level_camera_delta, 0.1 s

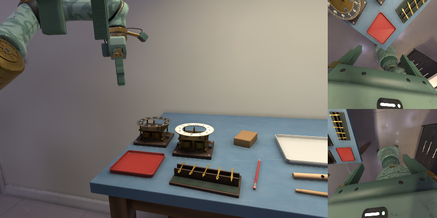R -96 -31 288, 0 100 0, -12 0 -99, 110. L -132 86 685, 6 99 -16, 19 -17 -97, 110. Camera 352, -1 25 97, 100 4 0

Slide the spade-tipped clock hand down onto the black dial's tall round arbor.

R500500500500500500500 L522522512483471505500
